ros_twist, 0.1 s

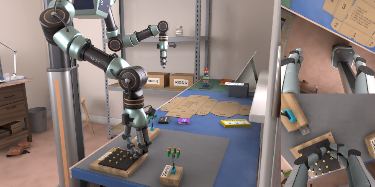R 310 -565 34, 0 0 -100, 73 -68 -1, 8, tips 0 -13 146, 12 12 146, -12 12 147. L 420 312 209, 0 0 -100, 0 -100 0, 126, tips 0 75 145, 12 -74 147, -12 -74 147. Base. Camera 383 -1301 389, -7 97 -22, 100 6 -3

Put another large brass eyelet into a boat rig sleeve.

right_twist: {linear: {x: 0.000, y: 0.000, z: 0.000}, angular: {x: 0.00, y: 0.00, z: 0.00}}
right_gripper: {position: 0.007}
right_thumb: {thumb_x: 0.000, thumb_y: 0.021, thumb_z: -0.001}
right_index: {index_x: 0.000, index_y: -0.021, index_z: 0.000}
right_middle: {middle_x: 0.000, middle_y: -0.019, middle_z: 0.000}
left_twist: {linear: {x: 0.000, y: 0.000, z: 0.000}, angular: {x: 0.00, y: 0.00, z: 0.00}}
left_gripper: {position: 0.126}
left_thumb: {thumb_x: 0.000, thumb_y: 0.000, thumb_z: 0.000}
left_index: {index_x: 0.000, index_y: 0.000, index_z: 0.000}
left_middle: {middle_x: 0.000, middle_y: 0.000, middle_z: 0.000}
cmd_vel: {linear: {x: 0.000, y: 0.000}, angular: {z: 0.00}}
